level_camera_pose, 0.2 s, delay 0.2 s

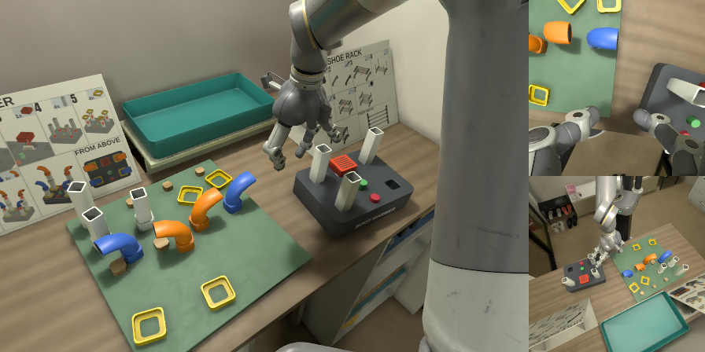R 94 471 570, -2 100 1, 72 1 69, 43, tips 0 -34 176, 30 124 158, 0 32 178, -30 123 159. Camera 706, 5 69 73, 100 -8 0
R524618393498600501572501569043t500500500i500500500m500500500r500500500

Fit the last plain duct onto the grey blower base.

R499619391495600500557503582043i500501499m500499500r500502498
